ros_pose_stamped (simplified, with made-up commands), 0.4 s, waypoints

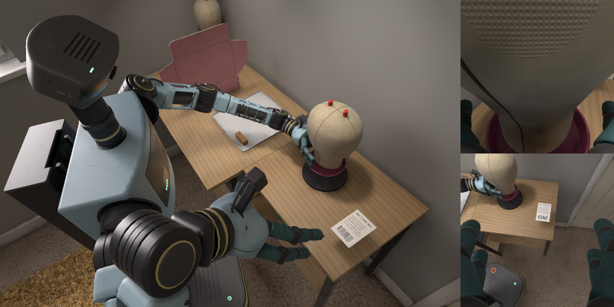R 341 -262 529, 65 36 -67, 48 -88 -1, 112, tips 19 -66 131, 19 66 131, -19 66 131, -19 -66 131. L 634 123 144, 55 -83 -5, -83 -55 0, 112, tips 19 81 121, 19 -81 121, -19 -79 123, -19 80 123. Base. Camera 289 -459 934, 1 64 -77, 97 -19 -14
right_pose: {position: {x: 0.3410, y: -0.2620, z: 0.5292}, orientation: {x: -0.887, y: -0.223, z: -0.391, w: 0.103}}
right_gripper: {position: 0.1117}
right_thumb: {thumb_x: 0.0186, thumb_y: -0.0659, thumb_z: 0.1312}
right_index: {index_x: 0.0186, index_y: 0.0657, index_z: 0.1312}
right_middle: {middle_x: -0.0186, middle_y: 0.0657, middle_z: 0.1312}
right_ring: {ring_x: -0.0186, ring_y: -0.0657, ring_z: 0.1312}
left_pose: {position: {x: 0.6344, y: 0.1235, z: 0.1444}, orientation: {x: 0.639, y: -0.344, z: 0.607, w: 0.325}}
left_gripper: {position: 0.1117}
left_thumb: {thumb_x: 0.0186, thumb_y: 0.0808, thumb_z: 0.1214}
left_index: {index_x: 0.0186, index_y: -0.0812, index_z: 0.1213}
left_middle: {middle_x: -0.0186, middle_y: -0.0794, middle_z: 0.1229}
left_ring: {ring_x: -0.0186, ring_y: 0.0797, ring_z: 0.1225}
base: {forward: 0.0000, left: 0.0000, turn_left: 0.000}

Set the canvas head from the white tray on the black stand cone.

right_pose: {position: {x: 0.3411, y: -0.2622, z: 0.5293}, orientation: {x: -0.887, y: -0.223, z: -0.391, w: 0.103}}
left_pose: {position: {x: 0.6206, y: 0.1443, z: 0.1425}, orientation: {x: 0.639, y: -0.344, z: 0.607, w: 0.325}}
left_thumb: {thumb_x: 0.0186, thumb_y: 0.0813, thumb_z: 0.1208}
left_index: {index_x: 0.0186, index_y: -0.0810, index_z: 0.1212}
left_middle: {middle_x: -0.0186, middle_y: -0.0811, middle_z: 0.1215}
left_ring: {ring_x: -0.0186, ring_y: 0.0808, ring_z: 0.1217}
base: {forward: 0.0001, left: -0.0001, turn_left: 0.000}
